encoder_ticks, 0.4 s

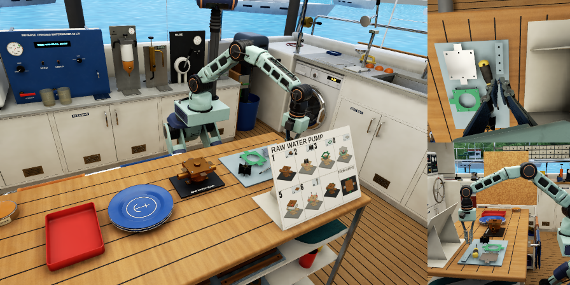R joints -15 45 0 68 0 67 92, 622 160 97, 0 0 -100, 97 22 0, 8. Torso joints 237. Base. Camera 1385 -662 745, -75 43 -50, 47 88 5
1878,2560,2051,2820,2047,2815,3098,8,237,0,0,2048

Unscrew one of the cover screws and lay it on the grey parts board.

1846,2599,2023,2815,2070,2773,3245,0,236,0,0,2048
